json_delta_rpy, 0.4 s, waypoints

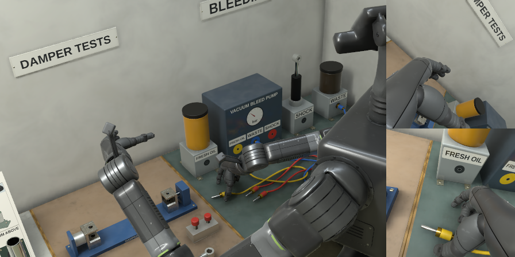R 532 -159 15, 20 30 -93, 78 -62 -3, 53, tips 15 0 124, 15 94 125, 6 44 74, -10 40 66, -22 39 60. L 589 142 387, 14 -97 -17, -96 -18 21, 96, tips 15 12 123, 21 -106 124, 4 -106 125, -13 -107 122, -28 -104 102. Base. Camera -274 889 1124, 55 -63 -54, -79 -61 -8

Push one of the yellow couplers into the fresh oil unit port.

{"right": {"position": {"x": -0.1, "y": 0.2, "z": -0.5}, "grip": 0.55, "thumb": {"thumb_x": 0.0, "thumb_y": 0.2, "thumb_z": 0.0}, "index": {"index_x": 0.0, "index_y": -1.6, "index_z": 0.2}, "middle": {"middle_x": 0.0, "middle_y": -0.2, "middle_z": 0.7}, "ring": {"ring_x": 0.0, "ring_y": 0.0, "ring_z": 0.1}, "little": {"little_x": 0.2, "little_y": 0.0, "little_z": 0.1}}, "left": {"position": {"x": 0.1, "y": 0.0, "z": -0.1}, "rotation": {"roll": 0.0, "pitch": -0.1, "yaw": 0.0}}, "base": {"forward": 0.1, "left": 0.1, "turn_left": 0.0}}
